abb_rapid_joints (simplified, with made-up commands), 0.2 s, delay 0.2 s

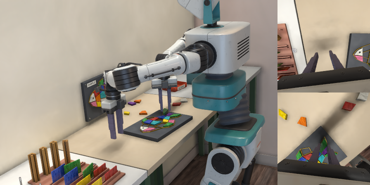R joints 84 30 -101 115 -101 79 -37, 365 -87 55, 0 1 -100, -84 -55 0, 28. L joints 88 67 -103 114 -96 77 -130, 401 315 74, 0 0 -100, 3 -100 0, 49. Torso joints 385. Base. Camera -524 1591 751, 50 -81 -30, -86 -51 -8
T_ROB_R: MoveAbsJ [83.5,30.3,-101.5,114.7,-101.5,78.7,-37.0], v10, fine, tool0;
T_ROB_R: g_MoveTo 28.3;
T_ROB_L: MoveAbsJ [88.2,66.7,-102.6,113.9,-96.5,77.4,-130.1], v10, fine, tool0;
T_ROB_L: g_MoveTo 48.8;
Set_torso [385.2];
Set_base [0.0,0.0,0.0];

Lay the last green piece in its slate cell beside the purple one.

T_ROB_R: MoveAbsJ [83.2,30.2,-101.8,114.6,-102.0,78.4,-37.4], v10, fine, tool0;
T_ROB_R: g_MoveTo 22.5;
